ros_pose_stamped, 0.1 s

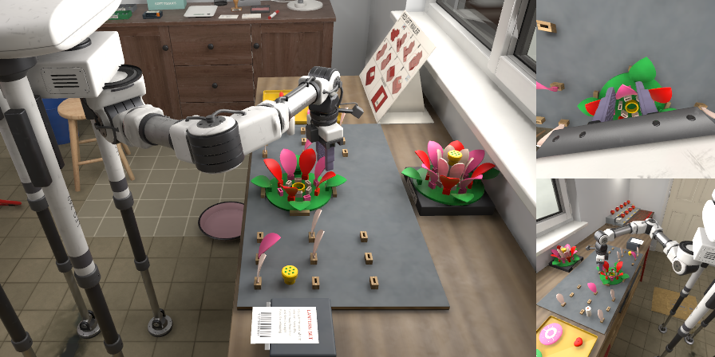R 729 51 90, 6 0 -100, 39 -92 2, 36. Base. Camera 628 -945 733, -4 82 -57, 100 3 -3
pose: {position: {x: 0.7293, y: 0.0506, z: 0.0904}, orientation: {x: 0.980, y: 0.198, z: 0.030, w: 0.004}}
gripper: {position: 0.0359}
base: {forward: 0.0000, left: 0.0000, turn_left: 0.000}

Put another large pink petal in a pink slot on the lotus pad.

pose: {position: {x: 0.7293, y: 0.0506, z: 0.0844}, orientation: {x: 0.980, y: 0.198, z: 0.030, w: 0.004}}
gripper: {position: 0.0330}
base: {forward: 0.0001, left: 0.0000, turn_left: 0.000}
